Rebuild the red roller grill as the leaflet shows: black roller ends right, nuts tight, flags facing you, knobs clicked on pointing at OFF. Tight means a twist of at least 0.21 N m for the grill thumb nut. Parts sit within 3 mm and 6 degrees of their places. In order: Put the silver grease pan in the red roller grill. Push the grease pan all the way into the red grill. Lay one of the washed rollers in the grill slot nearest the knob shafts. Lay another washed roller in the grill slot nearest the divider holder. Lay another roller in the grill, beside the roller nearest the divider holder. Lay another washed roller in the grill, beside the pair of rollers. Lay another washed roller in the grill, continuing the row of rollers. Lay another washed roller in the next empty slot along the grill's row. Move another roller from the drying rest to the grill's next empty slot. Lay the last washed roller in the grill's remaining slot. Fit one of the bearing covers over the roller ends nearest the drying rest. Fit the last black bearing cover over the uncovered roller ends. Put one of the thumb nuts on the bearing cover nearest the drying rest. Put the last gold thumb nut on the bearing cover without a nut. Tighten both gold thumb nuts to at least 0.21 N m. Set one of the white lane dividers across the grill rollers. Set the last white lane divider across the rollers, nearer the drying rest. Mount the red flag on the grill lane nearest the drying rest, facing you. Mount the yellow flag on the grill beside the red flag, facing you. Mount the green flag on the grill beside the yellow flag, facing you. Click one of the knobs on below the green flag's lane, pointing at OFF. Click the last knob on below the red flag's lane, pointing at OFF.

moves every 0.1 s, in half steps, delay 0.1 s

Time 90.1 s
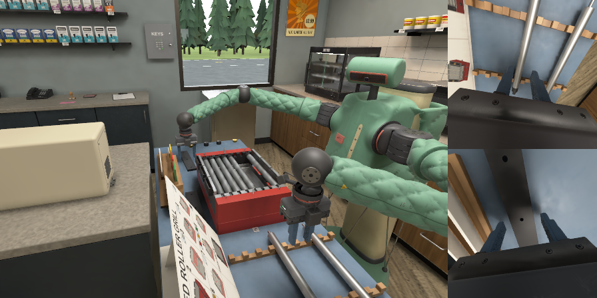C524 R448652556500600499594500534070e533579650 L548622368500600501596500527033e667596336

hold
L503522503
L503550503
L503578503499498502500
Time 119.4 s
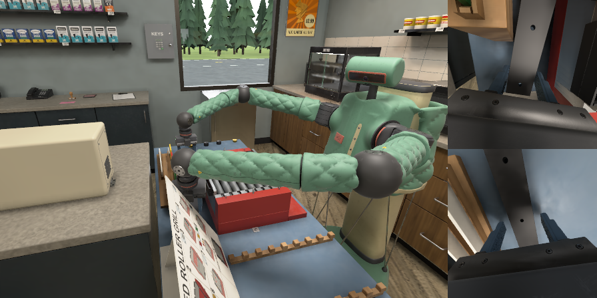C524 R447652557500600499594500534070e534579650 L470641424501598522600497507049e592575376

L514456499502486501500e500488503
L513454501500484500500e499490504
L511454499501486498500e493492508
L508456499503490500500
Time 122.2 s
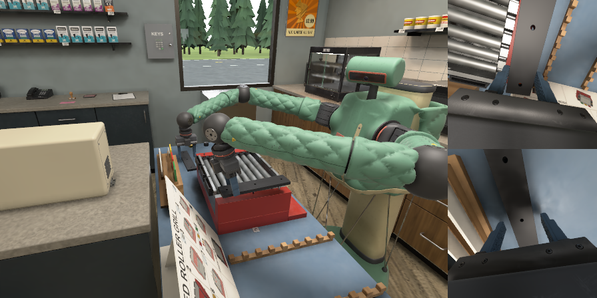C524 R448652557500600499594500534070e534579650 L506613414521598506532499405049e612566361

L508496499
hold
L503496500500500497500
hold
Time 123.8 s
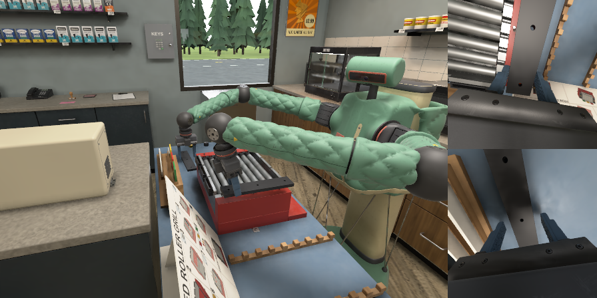C524 R448652557500600499594500534070e534579650 L508613415522598504526498403049e612566361

L492510533e469506521
L497514519
L500512506
hold
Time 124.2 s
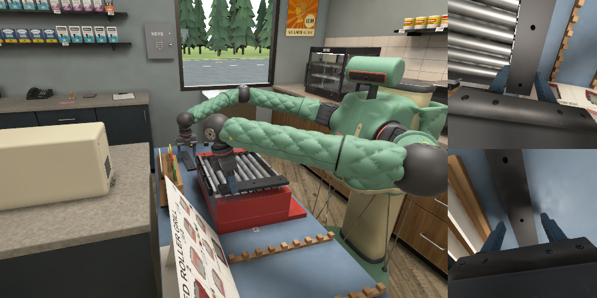C524 R447652557500600499594500534070e534579650 L506616421522598504526498403049e609566364

hold
hold
L503496500
hold
L503502500
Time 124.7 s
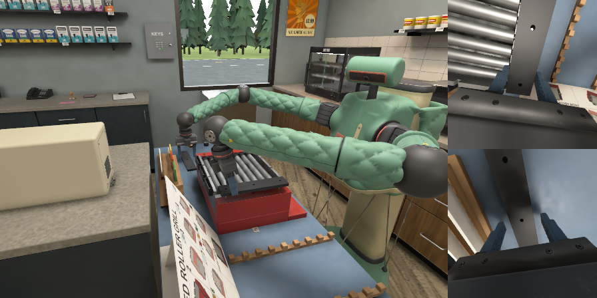C524 R448652557500600499594500534070e534579650 L506617421522598504526498403049e609566363

L503506500
L503506500
L503506500
L503508500
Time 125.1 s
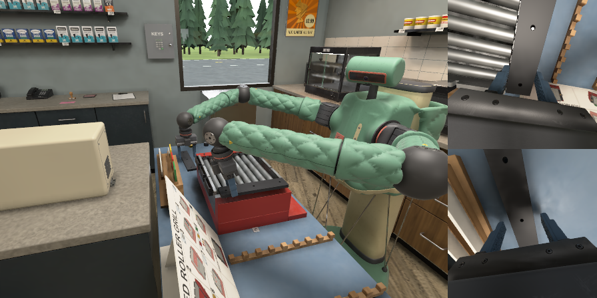C524 R448652557500600499594500534070e534579650 L506619421522598504526498403049e608567363

L501508498
L501506498
L503506500
L503508500
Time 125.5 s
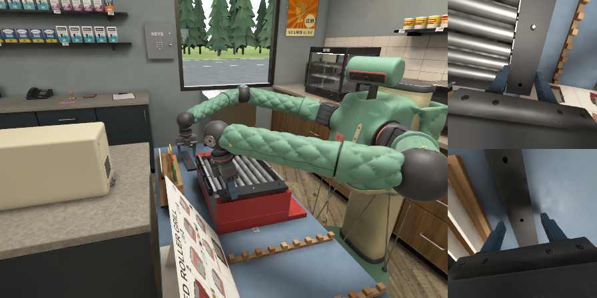C524 R448652557500600499594500534070e534579650 L506621421522598504526498403049e608568363

L503508500
hold
hold
hold
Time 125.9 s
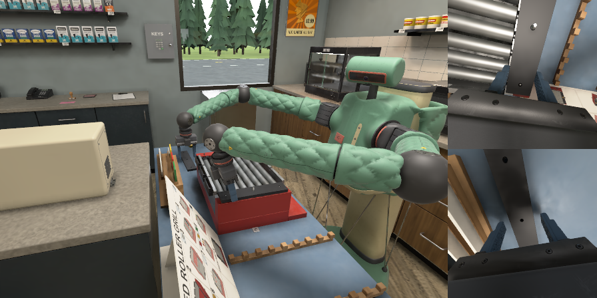C524 R448652557500600499594500534070e534579650 L506623421522598504526498403049e608569363

L503498500500500500510
hold
hold
hold
L503496500
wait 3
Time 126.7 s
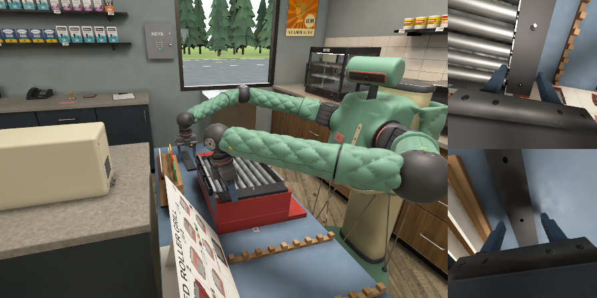C524 R448652557500600499594500534070e534579650 L506623421522598504526498403059e608569363

R498506499 L503476500
R497516497 L504456498
R498518499 L509454489500500503500e498486506
R503512500 L515462476e511488496
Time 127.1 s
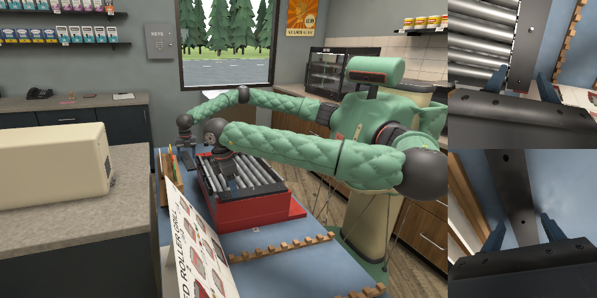C524 R447655556500600499594500534070e533580649 L506618421522598504526498403059e608568363

R503504500 L529466454499500504500e524496484
R501498498502498501460 L545468433499500507500e545502470
R503498497502498501460 L557464414499500507500e563504462
R504496498500500500460 L562460405498500509500e572506460
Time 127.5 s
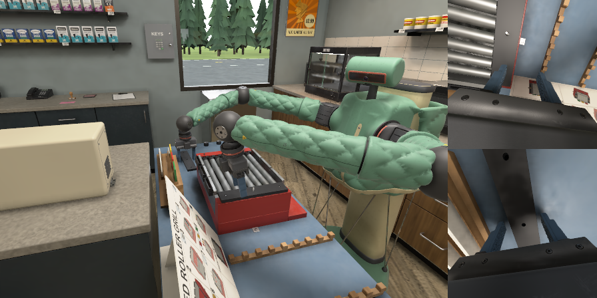C524 R447657556500600500594500535064e533581649 L513611409517598503526498403059e618565358

R502496501500502500460 L563460401498500509500e577508461
R502496501500500500490 L563458401498500509500e576508465
R502496501500500500490 L563460404498500509500e572508470
R502498501500500500490 L563458401499500510500e573514471
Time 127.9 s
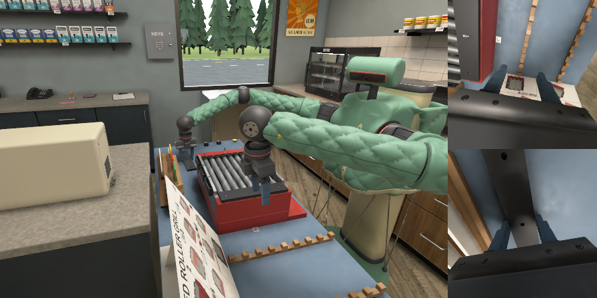C524 R447656556500600500594500534049e533581649 L525604390512599502526499403059e637566348

L564458402499500510500e569514475
L562460405498500509500e565514480
L557464414498500506500e556514485
L551468423498500506500e547512488
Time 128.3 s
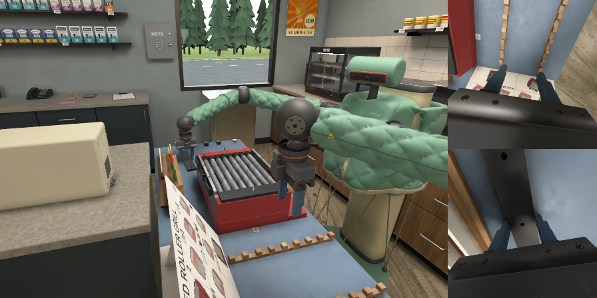C524 R447656556500600500594500534049e533581649 L540594366503600501526500403059e657568341

L536474447498500506500e527506494
L525480466
L512488486
hold
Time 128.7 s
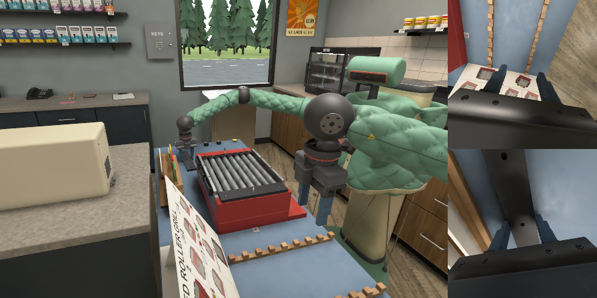C524 R447656556500600500594500534049e533581649 L547590354500600501526500403059e667571339

hold
L502496501
hold
hold
L502496504
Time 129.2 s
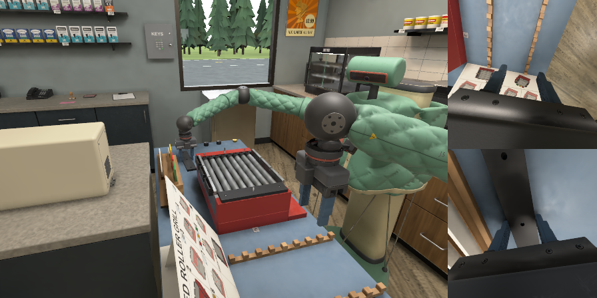C524 R447656556500600500594500534049e533581649 L547590354500600500526500403059e668571339

L500496506
hold
hold
hold
R502474501
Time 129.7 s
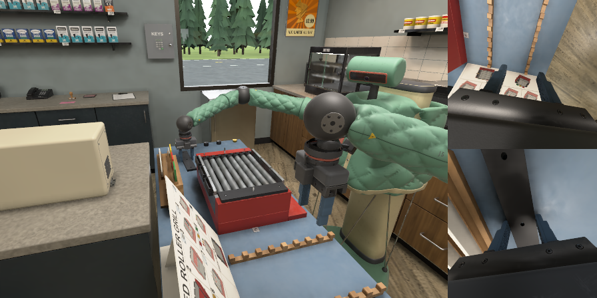C524 R447656556500600500594500534049e533581649 L547590354500600500526500403059e667571339

R502450501
R507422498500496500500
R515402492500488500500
R529390482500476500500e502462489
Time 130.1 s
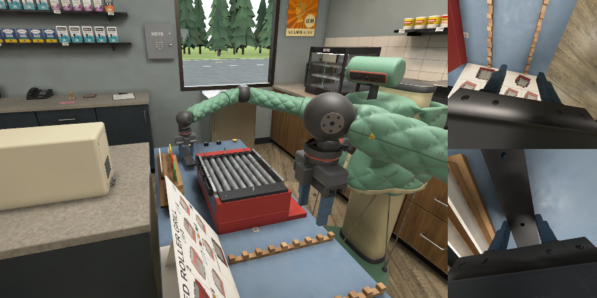C524 R447650556500600500594500534049e533578649 L547590354500600500526500403059e667571339

R542394473500466500500e502458486
R554402462500454500500
R564414455500444500500
R570432450500438500500
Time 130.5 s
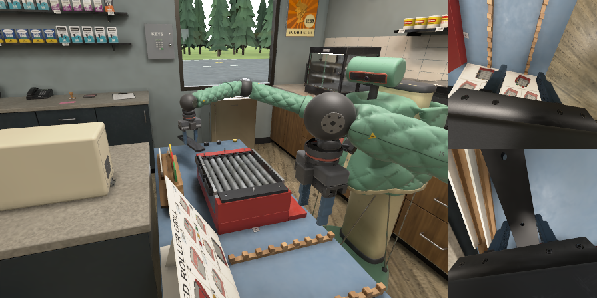C524 R456625549499600500582501558049e536568649 L547590354500600500526500403059e667571339

R572446448500438497500
R572458451500440497500e491486476
R570464453500440500500e493486478
R570470450500438500500e488492471
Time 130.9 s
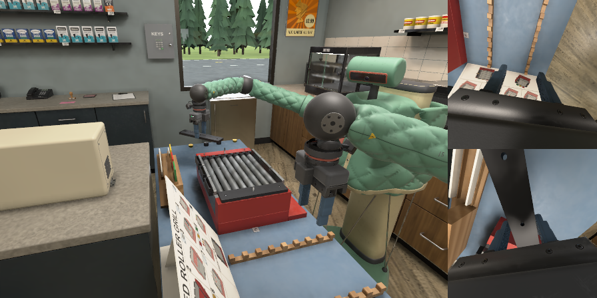C524 R471613538500600500546500589049e536564648 L547590354500600500526500403059e667571339

R572474448500436500500e487496470
R568482453498442499500e487498470
R562492459498448499500
R552504465500456500500
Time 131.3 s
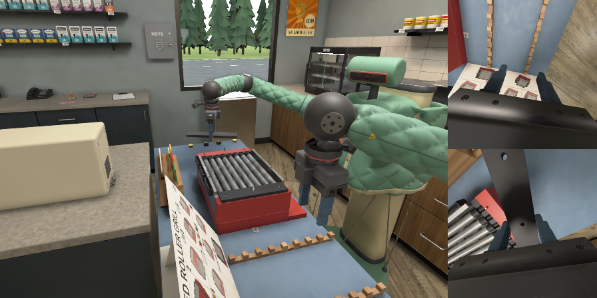C524 R484608528499600500507500600049e535561644 L547590354500600500526500403059e667571339

R541516472500466500500
R526526483500478500500
R514528493500490500500
R506516500498496499500
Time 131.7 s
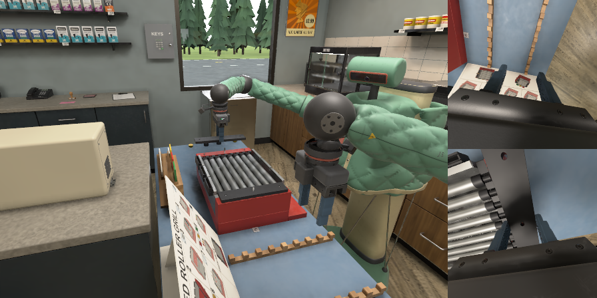C524 R495611520499600500475500597049e533563641 L547590354500600500526500403059e667571339

hold
hold
hold
R511500491
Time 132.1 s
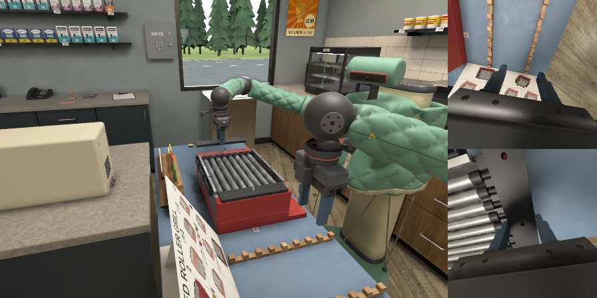C524 R495614520500600499473501596049e532565641 L547590355500600500526500403059e667571339

R520504477e488498471
R522506472
R522508474500498500500
R515512486
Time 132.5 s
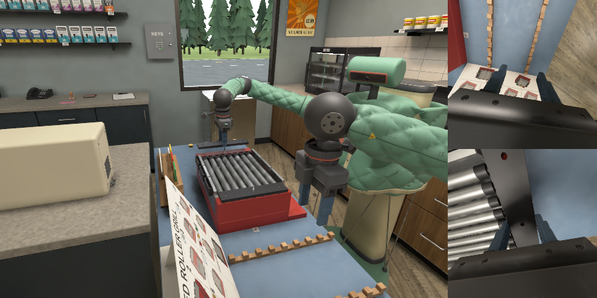C524 R498615515500600499473501596049e531564638 L547590354500600500526500403059e667571339

R505512497
hold
R503500503
hold
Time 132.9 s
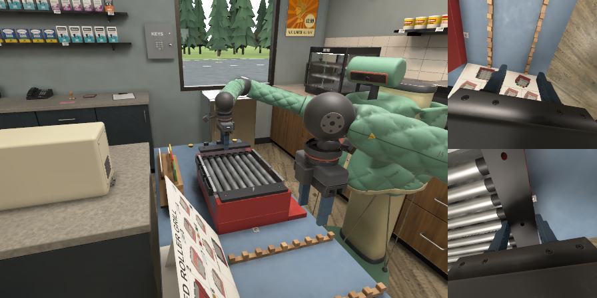C524 R500618513500600499473501596049e530565637 L547590355500600500526500403059e667571339

hold
R500498503
R500502503
R502506504
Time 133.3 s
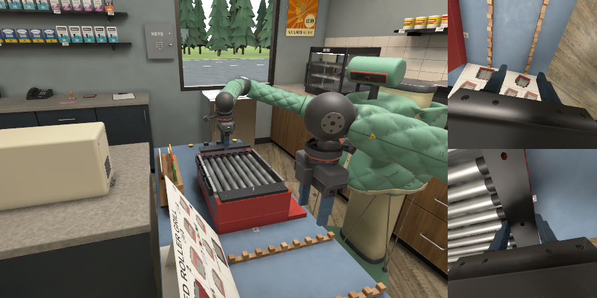C524 R500618513500600499473501596049e530565636 L547590354500600500526500403059e667571339

R502506504
R500506503
R502508501
R502508501
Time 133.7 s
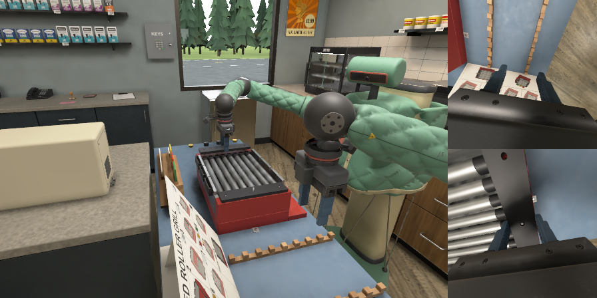C524 R500620513500600499473501596049e530566637 L547590354500600500526500403059e667571339

R502506501
R503506503
R502508504
R500506503
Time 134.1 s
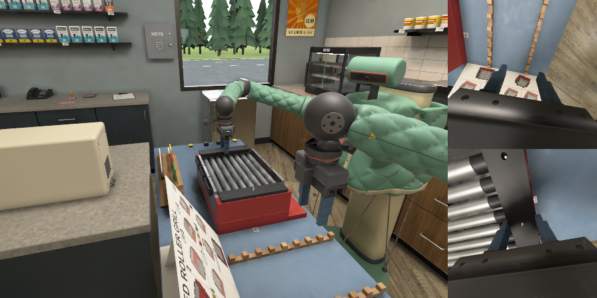C524 R500623513500600500473500596049e530567637 L547590354500600500526500403059e667571339

R502502501
R502500501500500500511
hold
hold
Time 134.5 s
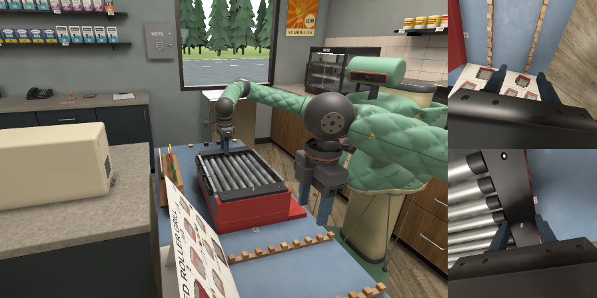C524 R500624513500600500473500596049e530568637 L547590354500600500526500403059e667571339

hold
hold
hold
R503474503e498490490
R502452504e501480490
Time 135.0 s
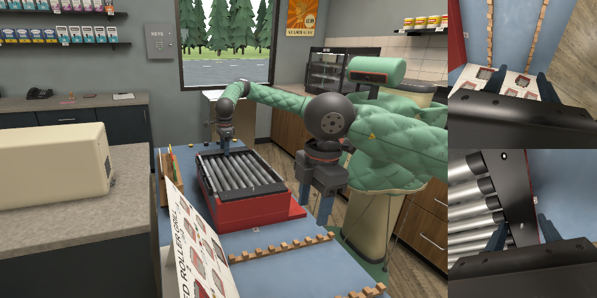C524 R500624513500600500473500596060e530568637 L547590354500600500526500403059e667571339

R502444510e504480495
R504448522500500500486
R509462553
R516482585
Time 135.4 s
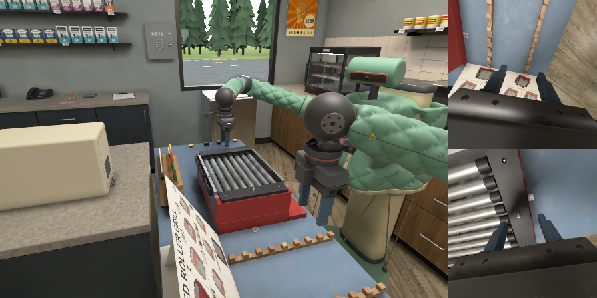C524 R500613516500600500473500596060e532563638 L547590354500600500526500403059e667571339

R517502611e537520585
R520516621e546526596
R520524621e550534594
R521530619e555540593
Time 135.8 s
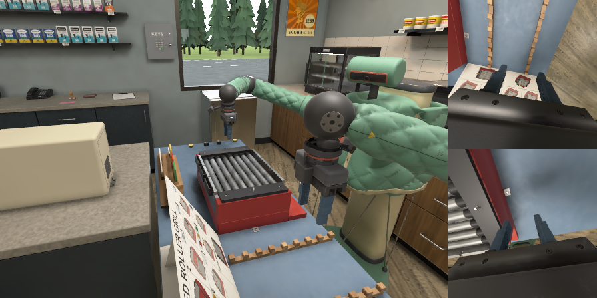C524 R504614540500600499473501596046e541566658 L547590355500600500526500403059e667570339

R521534619e560540589
R518538619e564540585
R518538616e566542579
R519538618e572542576
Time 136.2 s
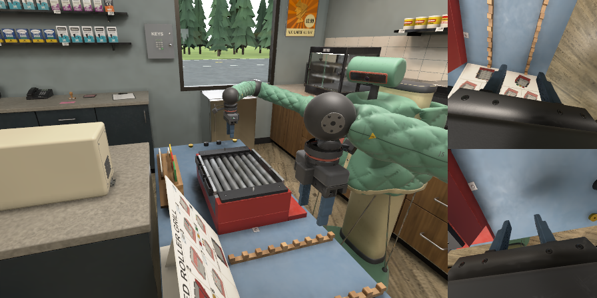C524 R508622563500600499473501596046e556575680 L547590354500600500526500403059e667571339

R520542621e580546578
R521542619e581544568
R521542619e585540564
R519542615
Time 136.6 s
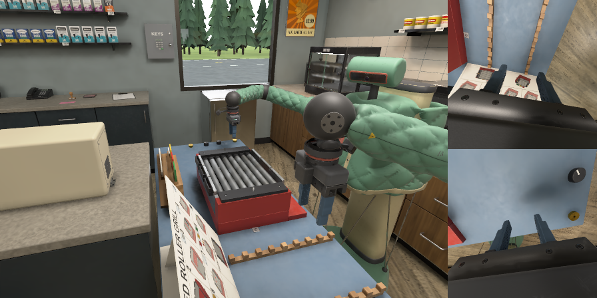C524 R512631588500600499473501596046e576585698 L547590355500600500526500403059e667571339

R518544614
R519546612
R517548605
R516546591
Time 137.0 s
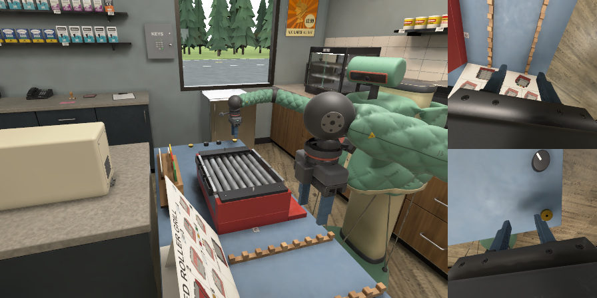C524 R517643616500600499473501596046e597594711 L547590355500600500526500403059e667571339

R511540563
R507532538
R504516517
hold
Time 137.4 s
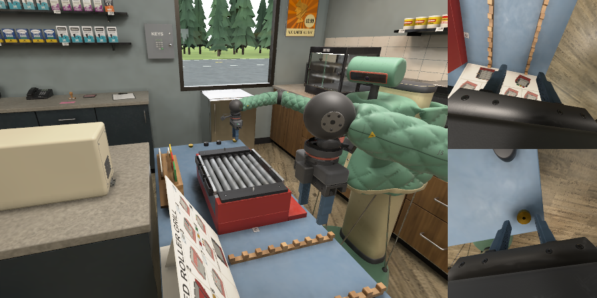C524 R519651629500600499473501596046e610599716 L547590355500600500526500403059e667571339

R501496498502500501500
hold
hold
R500500500
